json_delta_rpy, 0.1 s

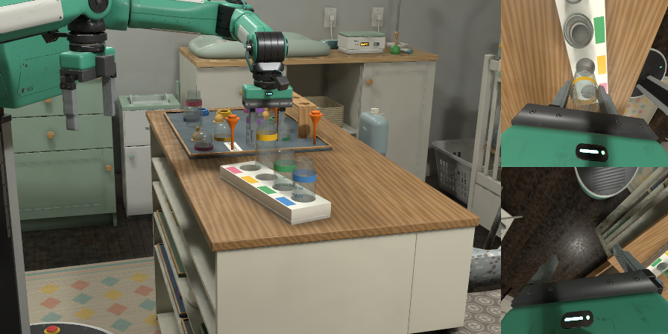R 421 -272 1097, 0 0 -100, 0 100 0, 110. L 614 160 974, 0 1 -100, -87 -49 0, 51. Base. Camera 1116 -1316 1385, -33 90 -30, 94 35 1

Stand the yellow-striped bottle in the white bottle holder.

{"left": {"position": {"x": 2.2, "y": -3.7, "z": -1.6}, "grip": 0.42}}
